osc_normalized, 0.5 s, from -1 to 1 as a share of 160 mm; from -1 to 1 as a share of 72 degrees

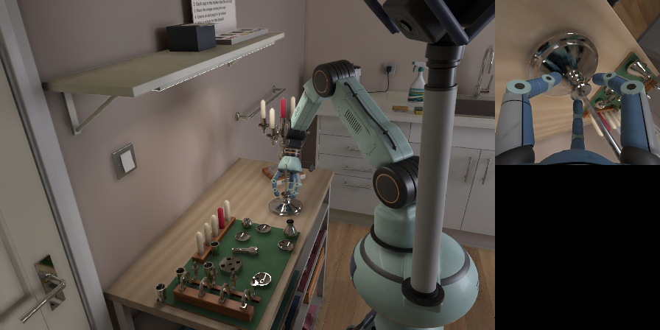R 386 -247 59, -1 48 -87, 2 87 48, 54, tips 0 -36 146, 29 18 146, -30 18 146. Base. Camera 34 921 775, 36 -83 -43, -92 -38 -4

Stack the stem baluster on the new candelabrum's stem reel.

[0.002, -0.053, 0.092, 0.000, 0.000, 0.000, 0.27, 0.000, 0.006, 0.003, -0.009, -0.009, 0.005, 0.006, -0.005, 0.004, 0.000, 0.000, 0.000]
